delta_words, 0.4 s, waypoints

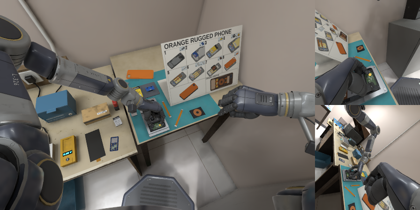R 204 382 226, -37 89 27, -88 -43 20, 0, tips 21 44 80, 17 48 124, 6 43 74, -10 40 66, -22 39 60. L -5 576 284, 16 91 -39, -93 1 -37, 16, tips 17 -26 124, 15 -69 125, 6 -45 63, -10 -42 57, -22 -41 51. Base. Head 6 56. Camera 603, 0 83 56, 100 0 0

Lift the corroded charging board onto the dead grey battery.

R right 0t500500500i500500500m500499500r500500500l500500500 L left 1 up 2 tipaway 0 close 15t500490498i501510498m500500500r500499499l500499500 B501500500 E499500
